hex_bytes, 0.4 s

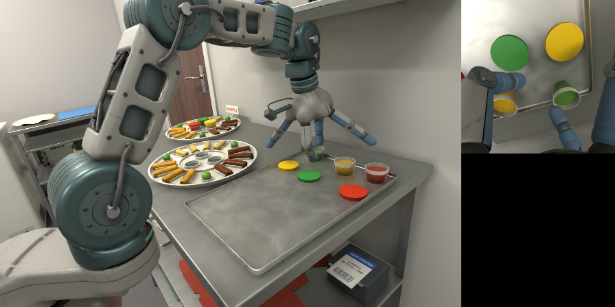R 184 260 621, 18 98 12, 48 -19 86, 52, tips 0 -36 157, 124 0 139, 0 36 158, -124 0 138. Base. Camera 320, -5 37 93, 99 14 0

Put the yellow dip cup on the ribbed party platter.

51378F8157A7730A0FAC4800800800800800800800800800800800800800800800
